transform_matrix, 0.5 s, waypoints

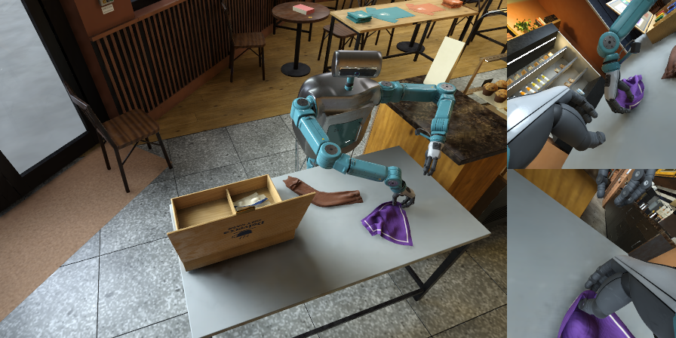R 596 67 28, -2 -5 -100, 35 94 -5, 23, tips 15 28 124, 21 65 125, 4 67 125. L 544 209 152, 27 -21 -94, -73 58 -34, 30, tips 15 -25 124, 21 -69 126, 4 -69 125. Base. Camera 1232 -857 1162, -68 22 -70, 32 95 -2
right matrix: -0.937 0.349 -0.020 0.596 0.350 0.936 -0.047 0.067 0.003 -0.051 -0.999 0.028; gripper: 0.023; thumb: 0.015 0.028 0.124; index: 0.021 0.065 0.125; middle: 0.004 0.067 0.125
left matrix: -0.622 -0.735 0.270 0.544 -0.783 0.584 -0.214 0.209 0.000 -0.344 -0.939 0.152; gripper: 0.030; thumb: 0.015 -0.025 0.124; index: 0.021 -0.069 0.126; middle: 0.004 -0.069 0.125
base: 0.000 0.000 0.000

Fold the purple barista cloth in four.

right matrix: -0.937 0.349 -0.020 0.596 0.350 0.936 -0.047 0.069 0.003 -0.051 -0.999 0.032; gripper: 0.027; thumb: 0.015 0.026 0.124; index: 0.021 0.068 0.126; middle: 0.004 0.068 0.125
left thumb: 0.015 -0.024 0.124; middle: 0.004 -0.070 0.125
